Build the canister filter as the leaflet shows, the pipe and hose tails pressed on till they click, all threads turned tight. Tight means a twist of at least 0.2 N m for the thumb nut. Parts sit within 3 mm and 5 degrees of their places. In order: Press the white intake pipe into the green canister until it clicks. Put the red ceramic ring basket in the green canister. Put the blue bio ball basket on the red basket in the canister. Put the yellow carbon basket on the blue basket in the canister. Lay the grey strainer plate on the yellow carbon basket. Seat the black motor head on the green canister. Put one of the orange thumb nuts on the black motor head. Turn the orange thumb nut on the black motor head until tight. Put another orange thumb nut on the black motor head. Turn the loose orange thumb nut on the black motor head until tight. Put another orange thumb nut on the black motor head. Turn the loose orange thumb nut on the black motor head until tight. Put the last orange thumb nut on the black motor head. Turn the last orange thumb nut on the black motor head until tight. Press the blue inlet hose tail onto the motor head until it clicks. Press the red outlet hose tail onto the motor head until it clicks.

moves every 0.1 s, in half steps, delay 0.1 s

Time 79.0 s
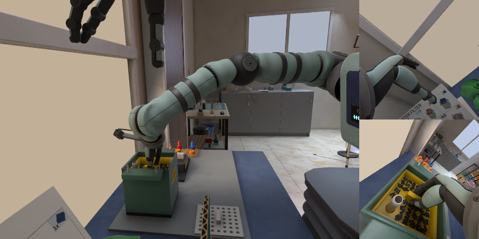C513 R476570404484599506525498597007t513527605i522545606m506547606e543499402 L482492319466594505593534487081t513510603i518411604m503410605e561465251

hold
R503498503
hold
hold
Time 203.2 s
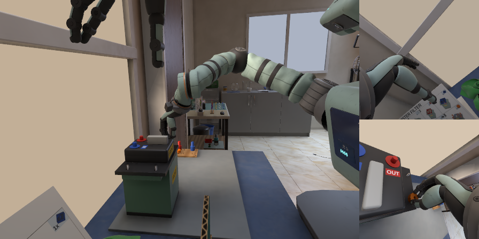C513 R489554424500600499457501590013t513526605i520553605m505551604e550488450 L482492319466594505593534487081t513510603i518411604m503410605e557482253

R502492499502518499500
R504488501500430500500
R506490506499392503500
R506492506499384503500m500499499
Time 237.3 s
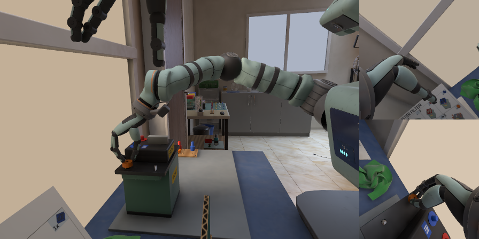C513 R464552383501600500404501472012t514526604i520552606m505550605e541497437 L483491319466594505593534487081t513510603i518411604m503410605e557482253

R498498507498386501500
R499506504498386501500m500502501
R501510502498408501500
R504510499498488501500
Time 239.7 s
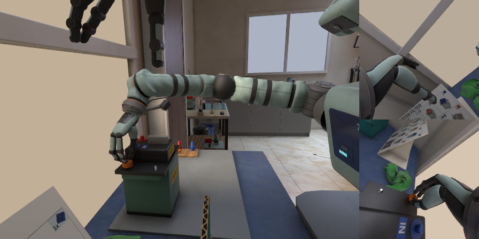C513 R463553384501600500452501412014t512526605i520552606m505552605e537514440 L482492319466594505593534487081t513510603i518411604m503410605e557482253

R504506499501548502500e510498537
R507506502502598499500
R507506502500614500500m500503502
R505506502500616500500t501500500i501501500
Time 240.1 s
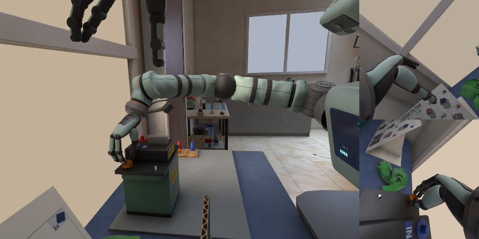C513 R463553383501600500424501435014t512526605i520552606m505552604e538514443 L483491319466594505593534487081t513510603i518411604m503410605e557482253

R503508501500616500500
R503508501500618500500e499440416 Le497500503
R501508502502618499500m500501502e495458394 Le497500503
R501506504502618499500m500501503e492490378
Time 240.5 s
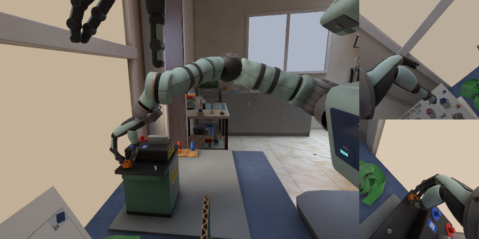C513 R463553383501600499402501518014t513526605i521553606m505553604e540498434 L482492319467594505593534487081t513510603i518411604m503410605e557482253

R503504503503618501500i499500500
R503498501501558502500
R503492501499462503500
R504492505499402503500
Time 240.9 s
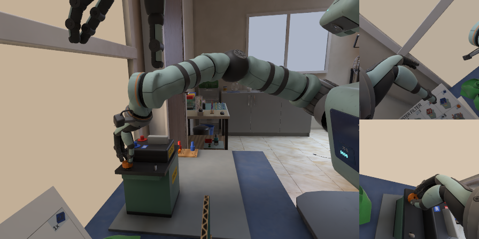C513 R463553383501600500425501566014t513526605i520553606m505552605e539497413 L482492318467594505593534486081t513510603i518411604m503410605e557482253

R504492507499384503500m501503502e506506614
R504494505499382503500e507532606
R503496503499382503500m501501500
R501496504498382501500m500499498
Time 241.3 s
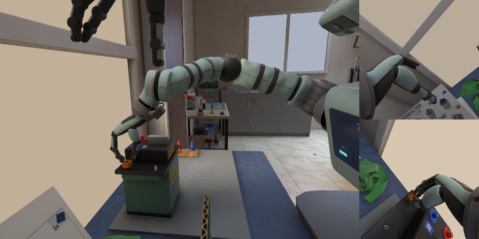C513 R463552383501600501401501486015t513526605i520553606m506554607e540498435 L482492319466594505593534487081t513510603i518411604m503410605e557482253

R499496504496384501500
R501500504497386503500
R501506504499386503500
R503510501498436501500
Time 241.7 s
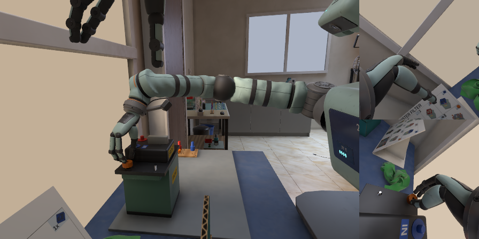C513 R463553384501600501447501415014t513526605i520553606m506553605e537515442 L482492319466594505593534487081t513510603i518411604m503410605e557482253

R504508499498526501500
R505506502503588501500m500501501e521458556
R506506504503610501500
R505506502500616500500
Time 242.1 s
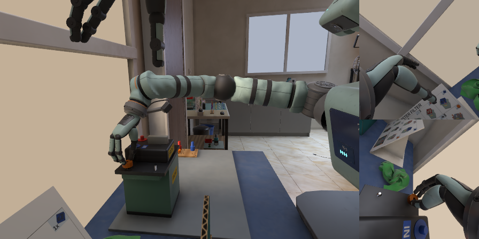C513 R463553383500600501421501439015t512526605i520553606m505553604e538510443 L483491319466594505593534487081t513510603i518411604m503410605e557482253

R503508501500618500500m500501502
R503508501500618500500m500500502
R503508503500618500500
R503508503500618500500e496478383
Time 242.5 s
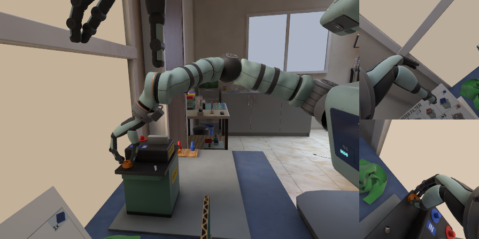C513 R463553383501600500401501512015t513526605i520553606m505553604e540498435 L482492318466594505593534487081t513510603i518411604m503410605e557482253

R503508501503618501500
R502506499503600501500m500502503
R504506499501554502500
Rm500502503
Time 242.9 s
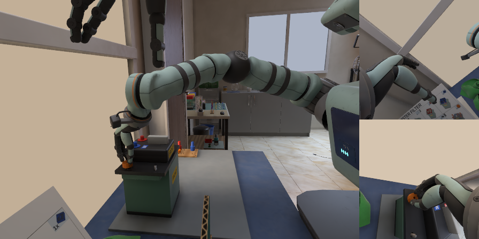C513 R463553383501600500436501577014t513526605i520553606m505552605e539498410 L482492318466594505593534487081t513510603i518411604m503410605e557481253

hold
hold
hold
R501500502498452501500
